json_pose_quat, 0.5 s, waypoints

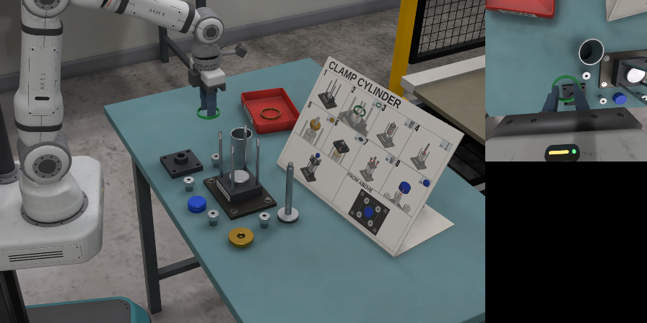R 460 89 137, 0 0 -100, 32 -95 -1, 27. Camera 336 -1386 1027, 12 81 -58, 99 -14 0
{"arm": {"position": [0.460, 0.089, 0.137], "rotation": [0.003, -0.987, -0.161, 0.001], "gripper": 0.027}}

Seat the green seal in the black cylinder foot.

{"arm": {"position": [0.490, -0.020, 0.200], "rotation": [0.000, -0.987, -0.161, 0.002], "gripper": 0.031}}
